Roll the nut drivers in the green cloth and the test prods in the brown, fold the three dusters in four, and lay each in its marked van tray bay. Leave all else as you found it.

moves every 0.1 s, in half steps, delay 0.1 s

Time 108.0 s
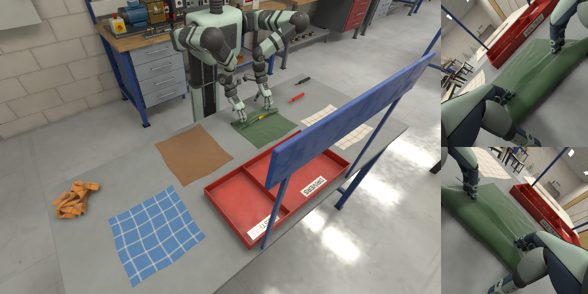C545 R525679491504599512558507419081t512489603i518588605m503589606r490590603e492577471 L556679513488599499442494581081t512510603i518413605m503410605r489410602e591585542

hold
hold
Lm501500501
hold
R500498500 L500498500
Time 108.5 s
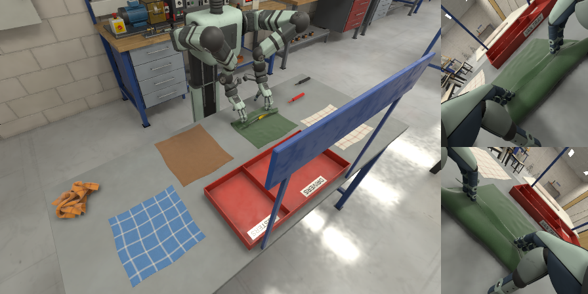C545 R525679491504599512558507419081t512489603i518588605m503589606r490590603e492577471 L556679513487599499442493581081t512510603i518413605m503410605r489410602e592584542

R501500497 L501498497m500501500
R503500495 L503500495
R502500493 L504500492
R504498492 L504500494
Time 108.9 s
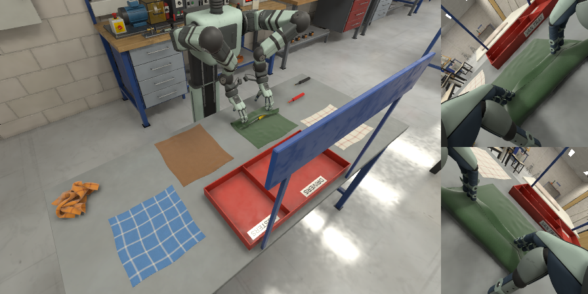C545 R525679490504599512558507419081t512489603i518588605m503589606r490590603e491577470 L557679512487599499442493581081t512510603i518413605m504411606r489410602e592584543

R504498494 L503498495
R504498494 L503500495502500499500
R503500495 L504500492
R503502495 L504500492
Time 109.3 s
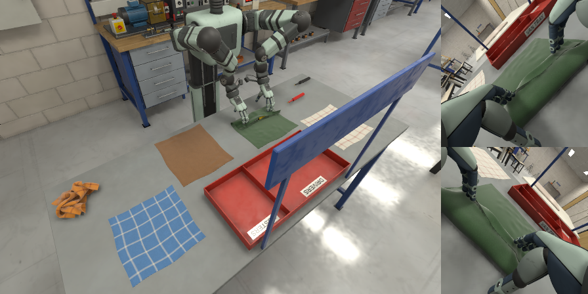C545 R526679488504599512558507419081t512489603i518588605m503589606r490590603e490576469 L558679511487599500442493581081t512510603i518413605m504411605r489410602e593584544

R504502494 L504502494
R504500494 L504502494
R503502495 L503500495
R503502497 L501500497
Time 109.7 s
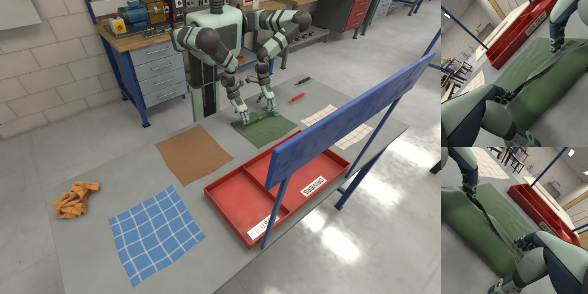C545 R528679486504599512558507419081t512489603i518588605m503589606r490590603e488577468 L560679509487599500442493581081t512510603i518413605m504411605r489410602e594585545

hold
R499498503
hold
hold
R496496508 L500500500
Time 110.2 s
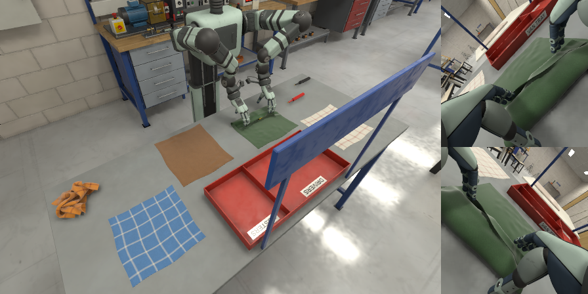C545 R528680486504599512558507419081t512489603i518588605m503589606r490590603e488577468 L560680508487599500442493581081t512510603i518413605m504411605r489410602e595585545

R494494513 L501502497
R493492517 L501502497
R494492519 L501502497
R493494517 L501504497498500501500
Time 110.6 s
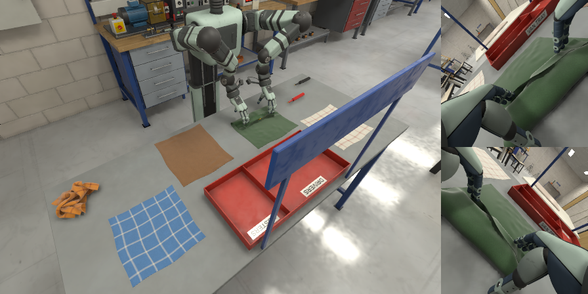C545 R527679488505599512558507419081t512489603i518588605m503589606r490590603e489576469 L560680508487599500442493581081t512510603i518413605m504411605r489410602e595585546

R493494517 L499504498
R491496518 L500504500
R492500520 L500506500
R492502520 L500508500
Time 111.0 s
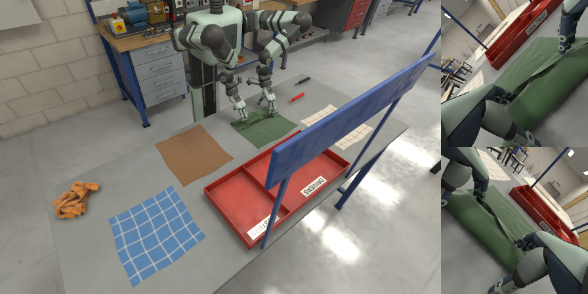C545 R525678491505599512558507419081t512489603i518588605m503589606r490590603e493575472 L561681507487599499442493581081t512510603i518413605m504411605r489410602e596586546

R493502517 L500508500
R495500512 L500504500
hold
hold
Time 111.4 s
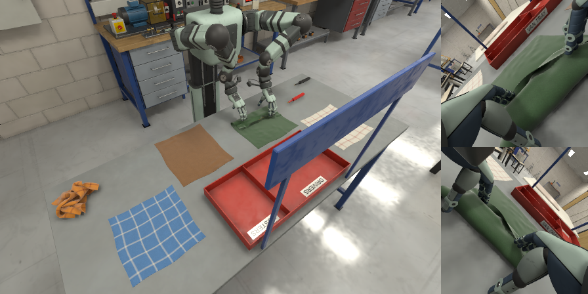C545 R524678494504599512558507419081t512489603i518588605m503589606r490590603e497576474 L561683507487599499442493581081t512510603i518413605m504411605r489410602e596588546

hold
R499502503
R499506503
R499508503
R498506501
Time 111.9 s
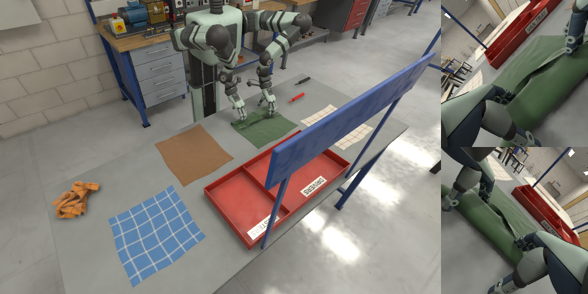C545 R524679494504599512558507419081t512489603i518588605m503589605r490590603e497576474 L561683507487599499442493581081t512510603i518413605m504411605r489410602e596588546

R499498503
R497496503
hold
hold
